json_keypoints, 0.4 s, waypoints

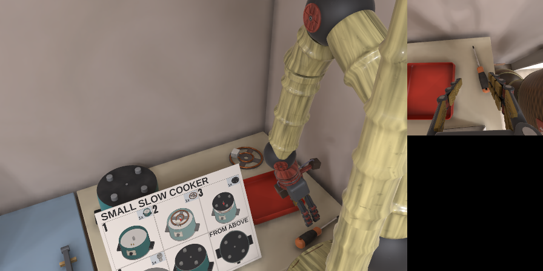R 365 -157 115, -4 -39 -92, -99 11 0, 70. Base. Camera -181 456 976, 71 -37 -59, -48 -87 -4
{"arm": {"points": [370.6, -110.4, 225.7, 410.0, -162.0, 115.2, 320.6, -152.3, 115.4]}, "base": [0.0, 0.0, 0.000]}

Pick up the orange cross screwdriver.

{"arm": {"points": [328.0, -93.2, 199.9, 373.3, -142.3, 93.3, 298.6, -152.4, 93.0]}, "base": [-0.2, 0.0, 0.000]}
